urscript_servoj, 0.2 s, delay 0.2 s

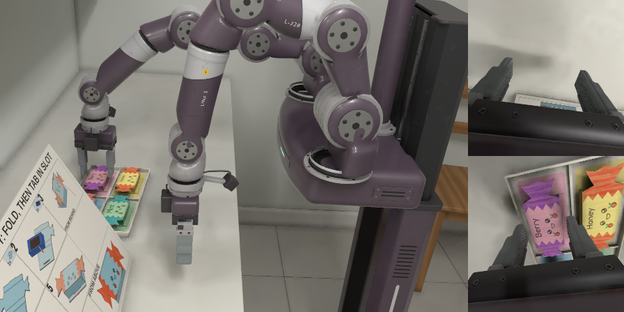R joints -7 78 -8 63 0 47 -81, 601 -127 44, 1 0 -100, -100 3 -1, 59. L joints 4 16 46 107 0 11 0, 348 210 83, 0 0 -100, -7 100 0, 94. Torso joints 708. Base. Camera 295 1041 712, -4 -89 -46, -100 1 7
servoj([-0.1169, 1.3648, -0.1444, 1.0910, -0.0077, 0.8168, -1.4194]) # right
rq_move(94) # right
servoj([0.0745, 0.2877, 0.8011, 1.8636, 0.0033, 0.1903, -0.0075]) # left
rq_move(1) # left
set_torso([0.708])
set_base([0.000, 0.000, 0.0000])

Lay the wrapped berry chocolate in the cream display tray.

servoj([-0.1166, 1.3064, -0.1480, 1.1257, -0.0074, 0.8455, -1.4200]) # right
set_base([0.000, 0.000, -0.0001])
